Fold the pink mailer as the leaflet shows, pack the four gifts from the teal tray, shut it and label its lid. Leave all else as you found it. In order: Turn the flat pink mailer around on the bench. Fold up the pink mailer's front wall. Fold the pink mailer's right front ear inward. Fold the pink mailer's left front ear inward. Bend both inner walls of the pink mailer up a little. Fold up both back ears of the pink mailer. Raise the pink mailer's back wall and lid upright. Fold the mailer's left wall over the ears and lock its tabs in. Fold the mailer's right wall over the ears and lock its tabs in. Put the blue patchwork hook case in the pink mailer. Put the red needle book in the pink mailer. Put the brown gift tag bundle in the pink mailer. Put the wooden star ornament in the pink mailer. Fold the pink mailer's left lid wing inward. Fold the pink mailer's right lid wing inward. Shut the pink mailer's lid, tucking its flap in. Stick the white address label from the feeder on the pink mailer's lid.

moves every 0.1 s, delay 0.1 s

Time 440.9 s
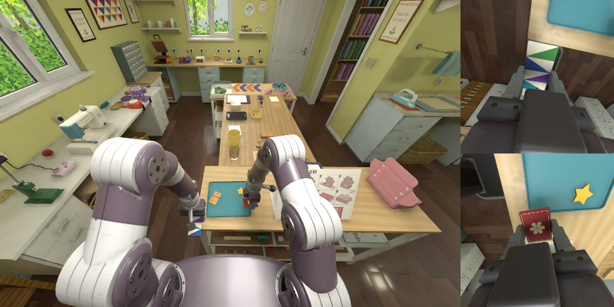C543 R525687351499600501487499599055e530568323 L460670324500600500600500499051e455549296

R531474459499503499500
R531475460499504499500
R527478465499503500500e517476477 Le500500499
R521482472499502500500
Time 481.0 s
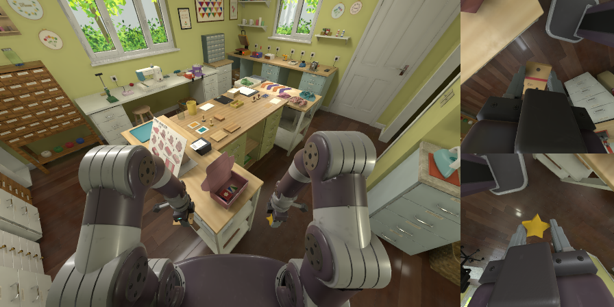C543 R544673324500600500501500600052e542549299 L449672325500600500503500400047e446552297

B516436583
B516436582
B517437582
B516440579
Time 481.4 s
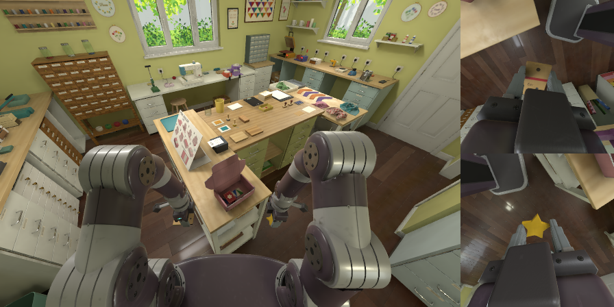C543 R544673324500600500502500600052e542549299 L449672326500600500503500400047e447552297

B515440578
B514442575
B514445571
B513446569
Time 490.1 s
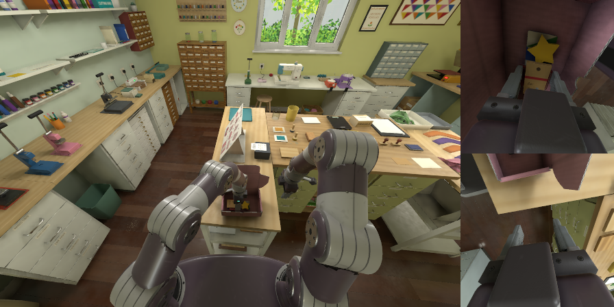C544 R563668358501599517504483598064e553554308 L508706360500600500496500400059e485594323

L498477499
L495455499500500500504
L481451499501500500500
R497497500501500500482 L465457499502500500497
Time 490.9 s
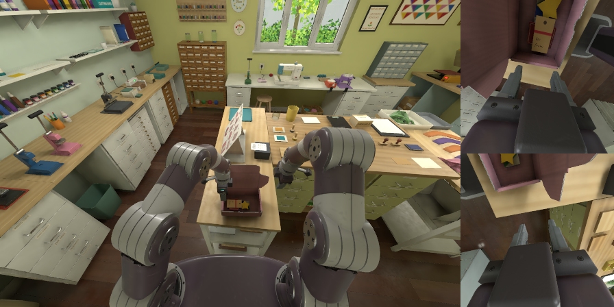C544 R556659366501598518504482598046e550552307 L486679361501600504496504400060e471570317

R463466531501499500500 L467474515502501494500
R457474528 L486476530503501486500
R449487522501500501500 L496477539504502482500
R444500516 L497476541504502481500
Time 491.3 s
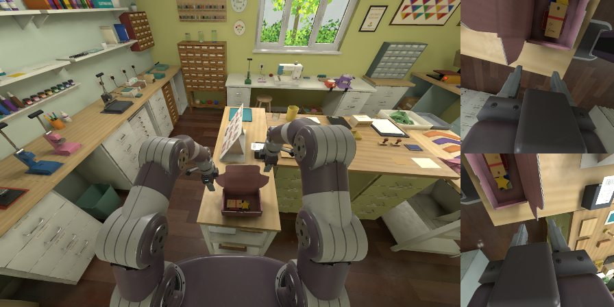C543 R539645380502598519503481598046e542551309 L475667371515599508496509400060e458563315

R451512509 L497476539504502481500
R464520503 L497477536505502482500
R478523499 L498484523504501488500
R490520497 L500493507502500495500
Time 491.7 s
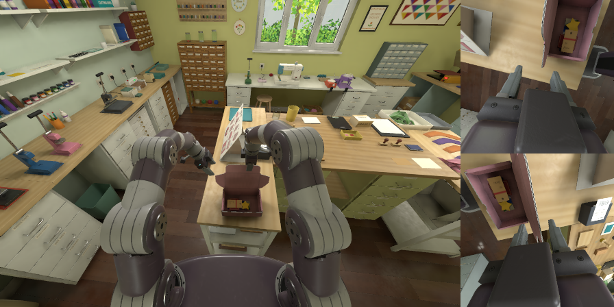C544 R520651383502598519504481598046e533557313 L474658387541591512496515401060e450568321

R498512496 L502498500
R501504497
hold
hold
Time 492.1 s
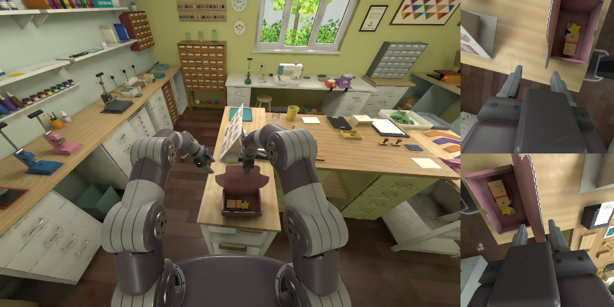C544 R518656383501598519504481598046e530559316 L474657388543589513496516401060e448568322

hold
hold
hold
R502499499 L502499498
hold
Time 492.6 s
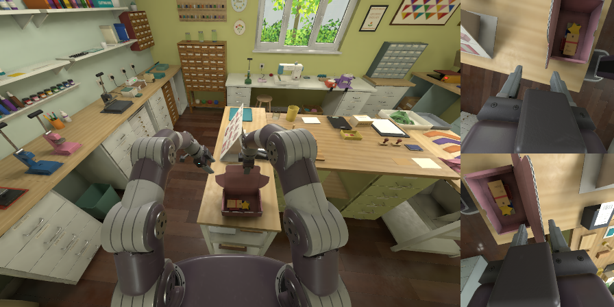C544 R518656383501598519504481598046e531559315 L474657388543589513496516401060e449569322

hold
hold
R500499498500500500460
R500499498500500500460
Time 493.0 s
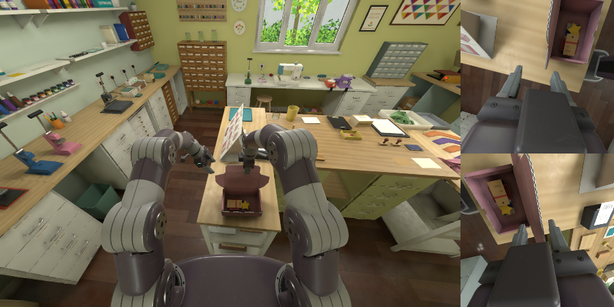C544 R519656383501598519504481598046e531559316 L474657388543589513496516401060e449568322

R500499499500500500460
hold
hold
R501500499
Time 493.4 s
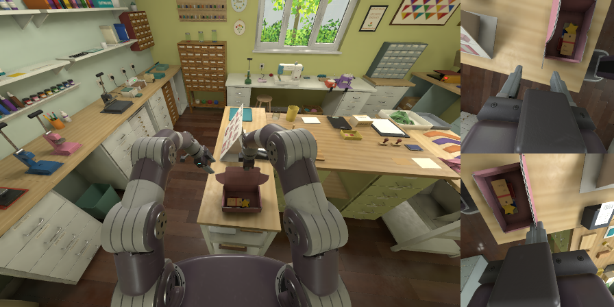C544 R519656383501598519504481598002e531559316 L474657388543589513496516401060e449568322

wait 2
R501500494
R501500485
R501501478499500500500 L504508500500500499500
R501504476497500500500 L512526503500500497500
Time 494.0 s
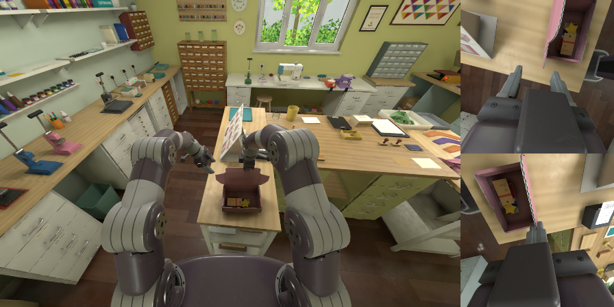C544 R519656380501598519504481598002e531558314 L474657388543589513496516401060e449569321

R500505481496500500500 L517536505500500497500
R500504490 L515534503500500497500
L509525494
L502514482501500499500
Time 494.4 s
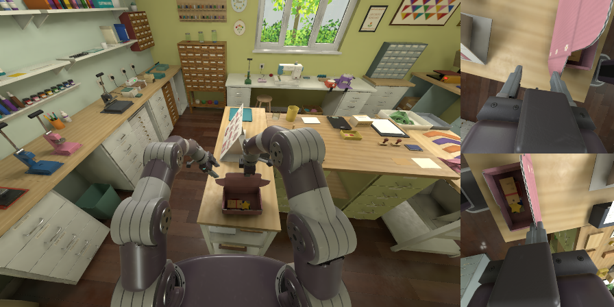C544 R519657374501599517504483599002e531555311 L480671390547588512496515401060e451578328

L502505474
L507503473
R501503500 L513503476
L518503481
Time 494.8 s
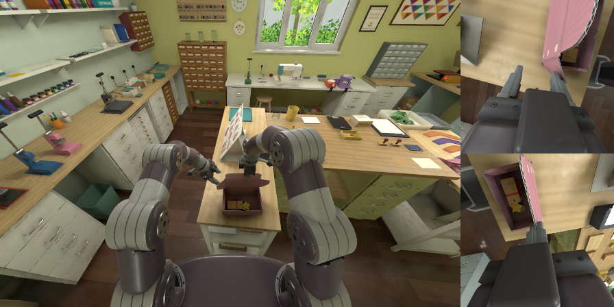C543 R519657373500599515502485599002e531555311 L482675382547587514497517401059e452576324

L521502487
L521500493
L517499499499500499480
L509499502
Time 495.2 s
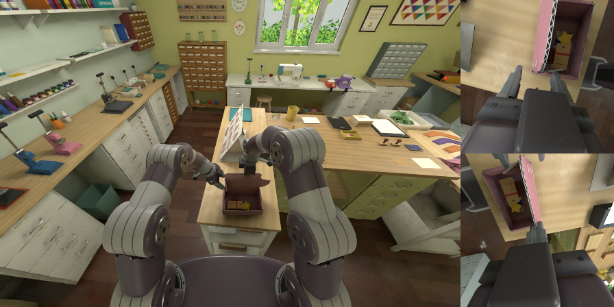C543 R519656374501599516503484599002e531555311 L490676376547587513496516401060e456575322

L503499502500500500500
hold
hold
L500499500500500500460
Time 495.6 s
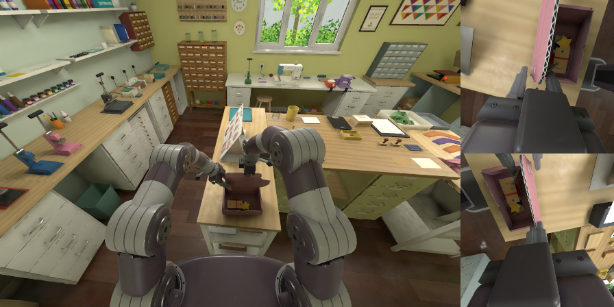C543 R519656374501599517504483599002e531555311 L492676377547587512496515401040e457575322

hold
hold
hold
hold
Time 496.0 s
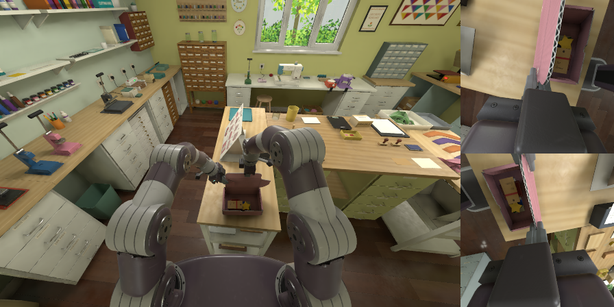C543 R519656373501599516503484599002e531555311 L492676377547587512497516401007e457575322

L500502498
L500504498
hold
hold
hold
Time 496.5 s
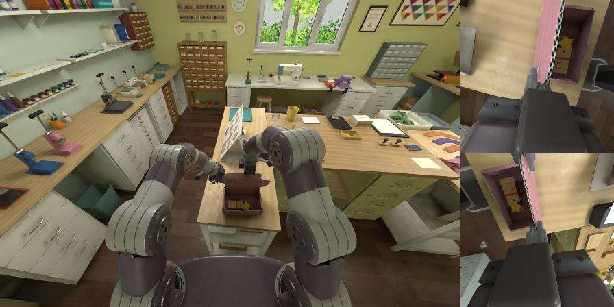C543 R519657374501599516503484599002e531555312 L492676378547587513497516401007e457575323

R500503500499501500538
hold
hold
hold
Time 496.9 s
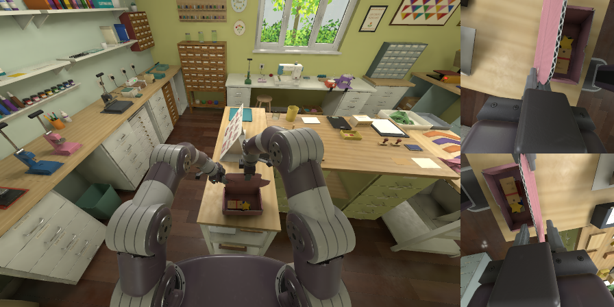C543 R519658373501599515504485599040e531556312 L492676377547587512497516401007e457575323

R509498499501499503500 L500505497500500500500
R527497498501498508500
R542496498501498512520
R546496499500498514500
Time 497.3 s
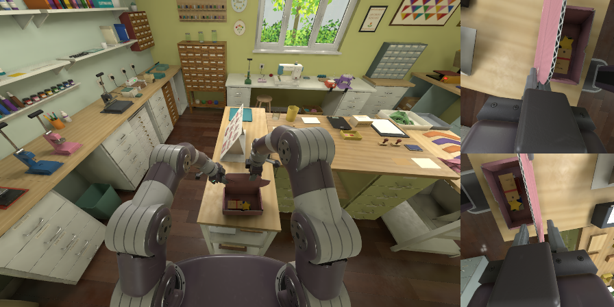C543 R527657373493598516503484599041e536555311 L492676377548587513497517401007e457575322

R545497503500498514500
R539501513501498513500 L500504498
R532506524501498512500
R524510534501498512500
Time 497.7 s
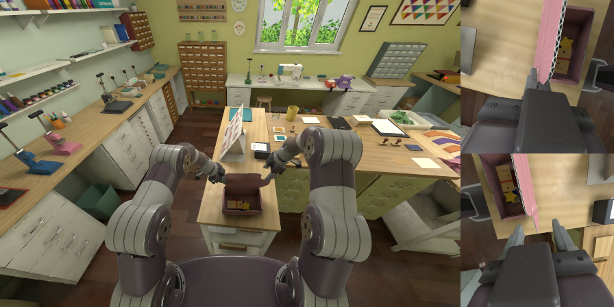C543 R545657377471594516504484599060e551557313 L492676377548587513497516401007e457575323

R515516532501498512500
R503525519501498509500
R494529508501499506500
R490529501501500504500
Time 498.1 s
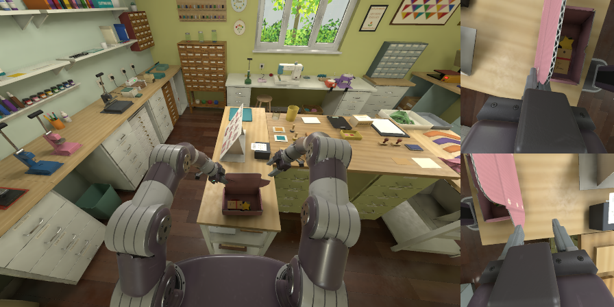C544 R550666387456589515503485599060e560571324 L492676377548587513497516401007e456575322

R491524493
R495514482
R496506475
R491504474
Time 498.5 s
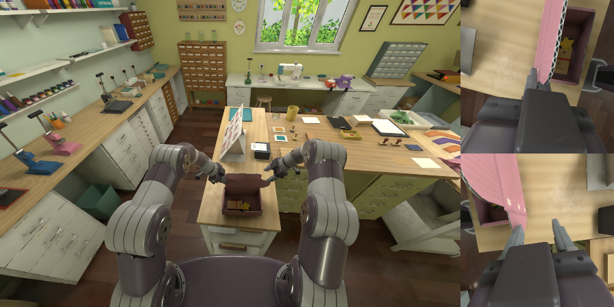C544 R548675383454587516504484599060e561576326 L492676377548587513497516401007e457575322

R485504478
R479503484
R476502489
R476501496499500501500
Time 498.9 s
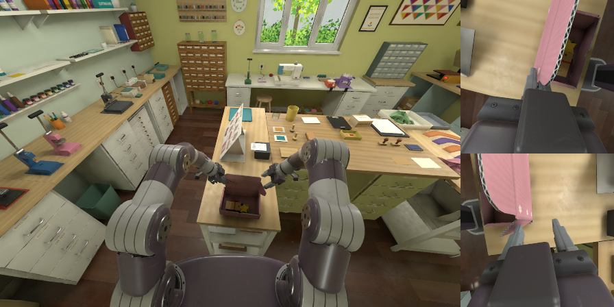C543 R542676375454588516503483599060e558572323 L491676377548587511496515401007e456576323

R479500499499500501480
R488499502
R495498502
hold
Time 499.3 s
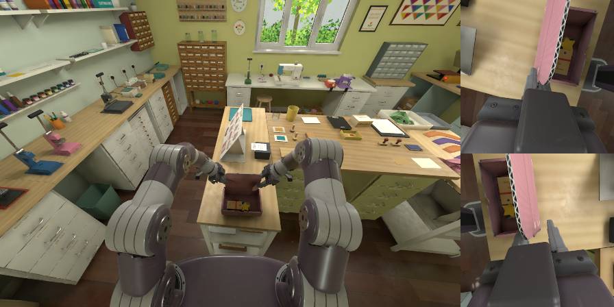C543 R536676375454588515503484599040e555571323 L492676377548587513497516401007e457575322

hold
R499499500500501501460
hold
hold
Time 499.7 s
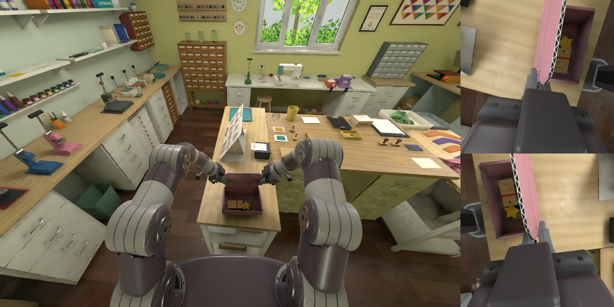C543 R536676375454587516504484599007e555571323 L492676377548587513497516401007e457575322

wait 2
R500501500
R499503500501499500500
R499504496506500500500e501499499 L501505494506501500500
R499505492512500500500e501494495 L501506490511500500500
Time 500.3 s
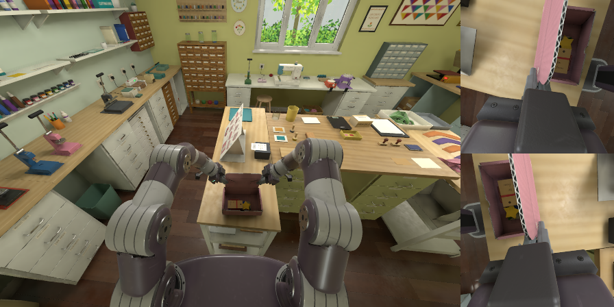C543 R536676375453587517503482598007e555572323 L492676377548587514497518402007e457575323

R500505493509500499500e500498495 L500506490508500500500e501500492
R500504497e499502499 Le501502496
hold
hold
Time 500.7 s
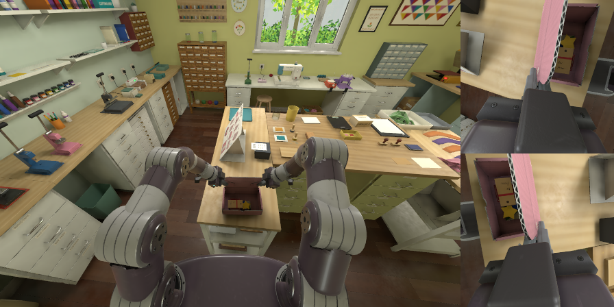C543 R536676374454585526504472596007e556569322 L492676375548585523497528404007e457574319

L502503497500500500517
L503502495500500500540
L502502494500500501539
L495499494500500501520
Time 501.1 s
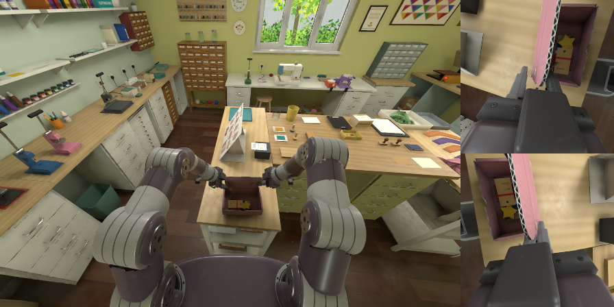C543 R536676373453585526503473596007e556569321 L493676374548585523497528404047e457574317

L482498493500500501500
L471495495500499502500
L476479505500498506500
L487460516500497510500
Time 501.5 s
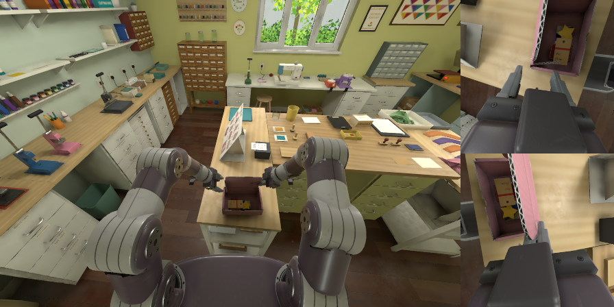C543 R536676373454585526503472596007e556569321 L484674372545586524497528404060e454572315

L495454520499497512500
L502455519499497513500
L519468513500496513500
L537483505500496513500
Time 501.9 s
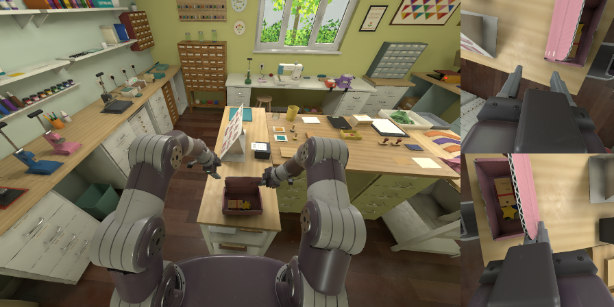C543 R536676373454585526503472596007e556569321 L484655381528592526497528404060e456559313

L548492500500497513500
L551497497501497512500
L550498497501496511500
L546498495501496511500
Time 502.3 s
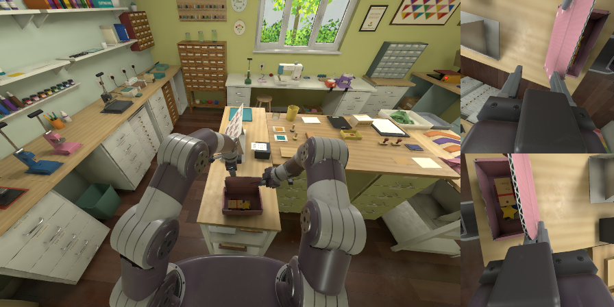C543 R536676373454585526504472596007e555569321 L505652380509596527497527404060e471560312

L528501485501498507500
L508506476
L499512475
L497518478
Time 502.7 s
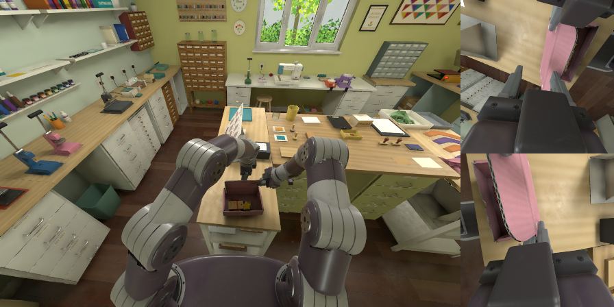C543 R536676373453584526503472596007e555569321 L515654374500596529497529404059e480562309

L497525484
L497528490
R499502500 L497527498
L497524502498500500487
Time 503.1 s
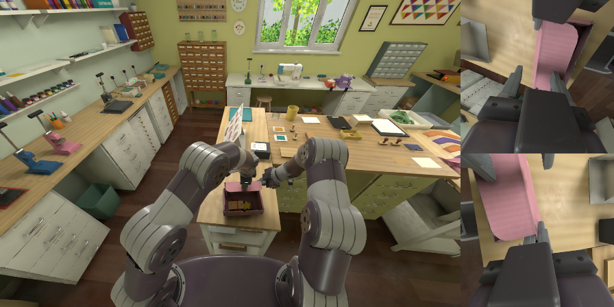C543 R536676373453584526503472596007e555569321 L515664369501596529497529404059e482564309

L497517497497500500500
L497512491497500500500
L497508492497500500500
hold
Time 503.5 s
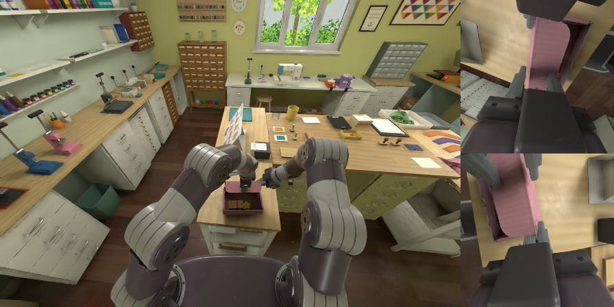C543 R536677374454584527503471596007e555569321 L515668367501597525497525403045e483567311

hold
hold
hold
hold
R500501498498500500517
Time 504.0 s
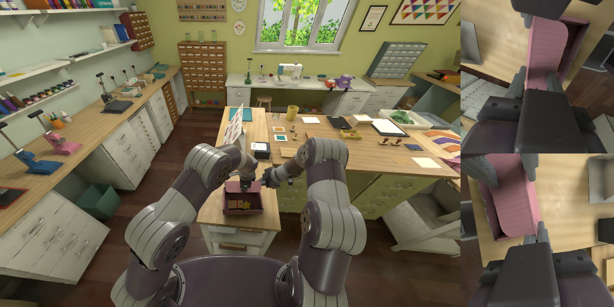C543 R536677374454584527503471596007e555569321 L515668367501597524497524403045e483567311

R502500497498500500540 L498504499
R502499495499500500525 L499502500
R505499493499500499513
R518498491
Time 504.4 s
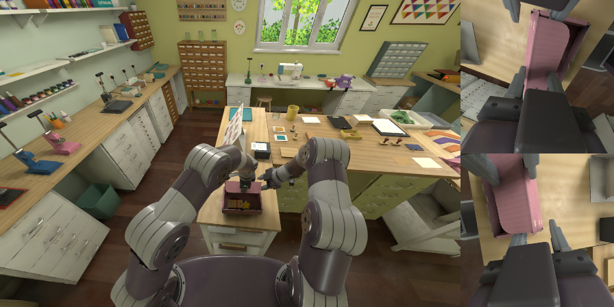C544 R537677372454585526503472596059e556569320 L515669366501597524497524403046e483567310

R528500490499501498500
R523515481495501496500
R512529473490501495500
R500534476488501496500
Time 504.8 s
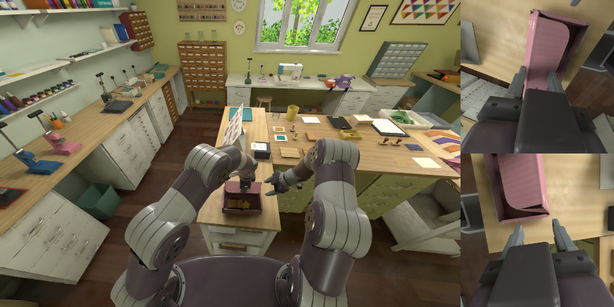C543 R547681366457588522503477597060e561569319 L515669366501597524497524403046e483567311

R491533484489501496500
R489526490492500496500
R491517494495500497500
R495508496
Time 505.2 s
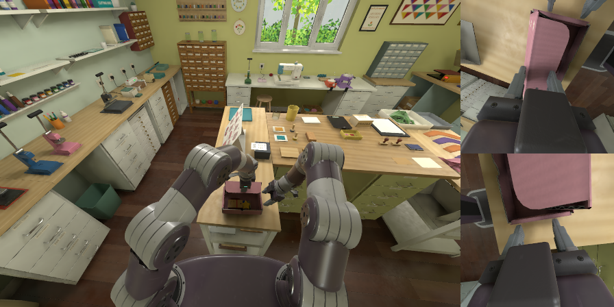C544 R544694359462592509503492600060e559577325 L515669366501597524497524403046e483567310

R498502498
hold
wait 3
R498499499
R497499499
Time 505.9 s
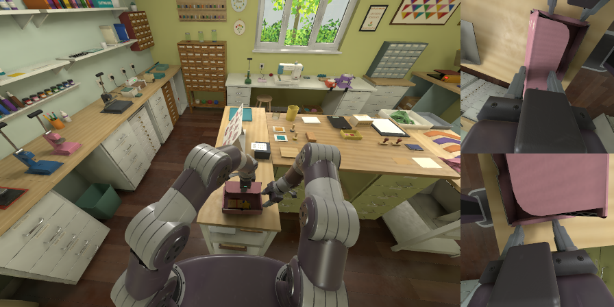C544 R543695359462592508503492600060e558578326 L515669366501597524497524403046e483567310

hold
hold
hold
R499500501499501500500
R499502502 L498502499501500500505
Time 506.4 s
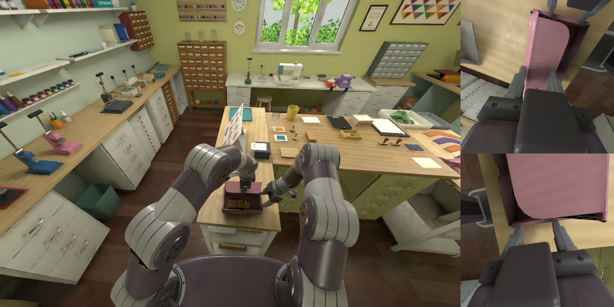C544 R543695359462592508503492600060e558578326 L515669366501597524497524403046e483567310

R499506501500501500500 L497506493505500500500
R499509500 L497512487507501500500
R500509499 L497518483505501500500
L498522483502500500508
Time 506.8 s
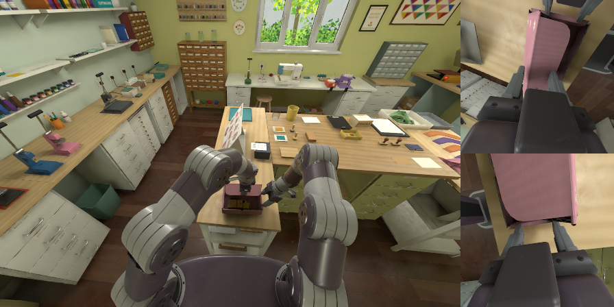C543 R543696360462592507504494600060e558580327 L514672364501596529496529404051e484567309

L499525487
L499526491500500500508
R499508499502500498500 L500525494
L500523497500500500505
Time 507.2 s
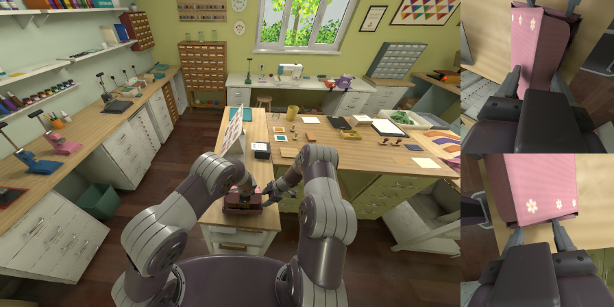C543 R543697360461592506505495600060e559580328 L514683358501595531496531405067e487572308

L500519501
L499515503
L499509502
hold
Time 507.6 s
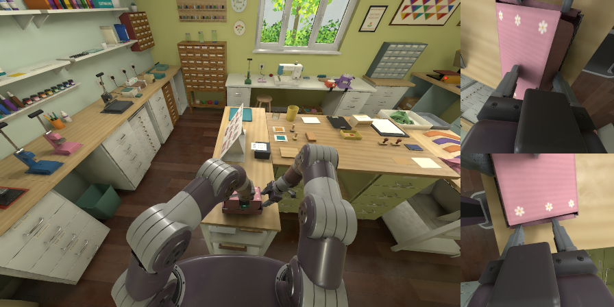C543 R543697360461592507505495600059e559580328 L514691357501595531496531405072e488579310

hold
hold
L499501491494500501505
L499503481489500501500
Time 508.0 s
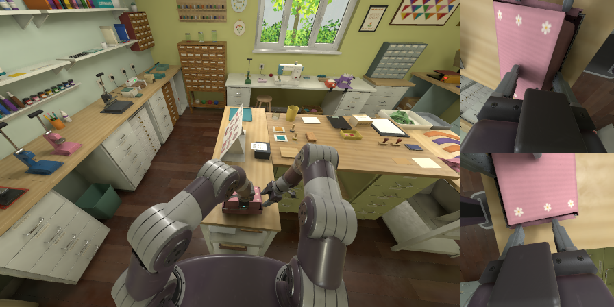C543 R543696360461592507505495600059e559580328 L514692357501596530496530405073e489579310

L499506479490500500496
L500508483493501500500
L500510488
L499511492
